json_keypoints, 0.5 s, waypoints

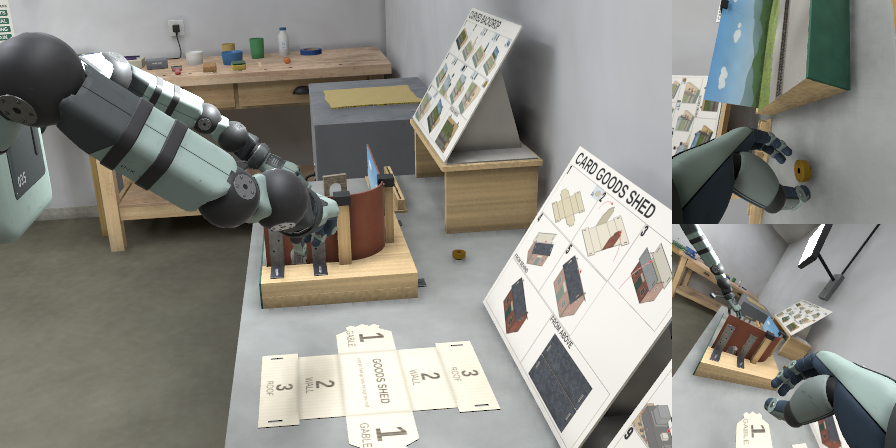R 545 -141 190, -7 44 -89, 55 77 34, 12, tips 13 27 104, 20 51 105, 5 52 105, -8 34 55. L 520 557 27, 28 33 -90, -86 50 -9, 40, tips 12 -13 104, 20 -65 105, 5 -66 105, -8 -34 56. Base. Camera 545 -1140 590, 4 94 -35, 100 -6 -5
{"right": {"points": [552.6, -194.2, 296.9, 535.8, -153.5, 184.2, 553.2, -129.0, 194.9], "thumb": [12.8, 27.0, 104.2], "index": [20.3, 51.3, 105.3], "middle": [5.4, 51.7, 105.3], "ring": [-8.4, 33.5, 55.0]}, "left": {"points": [486.1, 517.4, 134.9, 494.2, 571.8, 24.1, 545.9, 541.6, 29.4], "thumb": [12.5, -13.1, 104.4], "index": [20.2, -65.5, 105.0], "middle": [5.1, -66.1, 105.4], "ring": [-8.3, -33.9, 55.8]}, "base": [0.0, 0.0, 0.000]}

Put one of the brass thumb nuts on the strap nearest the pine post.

{"right": {"points": [552.6, -194.1, 296.9, 535.8, -153.3, 184.2, 553.2, -128.8, 194.9], "thumb": [13.0, 27.1, 104.2], "index": [20.3, 51.4, 105.3], "middle": [5.4, 51.7, 105.2], "ring": [-8.4, 33.5, 55.1]}, "left": {"points": [486.2, 517.9, 122.3, 494.6, 572.1, 11.5, 545.8, 542.3, 16.8], "thumb": [12.4, -14.9, 104.4], "index": [20.2, -64.0, 105.0], "middle": [5.1, -64.2, 105.4], "ring": [-8.2, -34.0, 56.2]}, "base": [0.0, 0.1, 0.000]}
